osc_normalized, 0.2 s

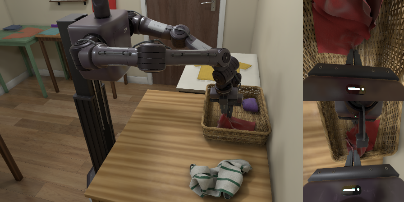R 614 -49 155, 8 20 -98, 100 1 8, 2. L 640 74 44, 3 -4 -100, -99 13 -3, 2. Base. Camera 620 -1000 820, -29 79 -54, 95 30 -8

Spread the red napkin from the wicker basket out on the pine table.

[0.000, 0.000, 0.000, 0.000, 0.000, 0.000, 0.93, -0.002, -0.002, 0.018, 0.000, 0.000, 0.000, 1.00, 0.000, 0.000, 0.000]
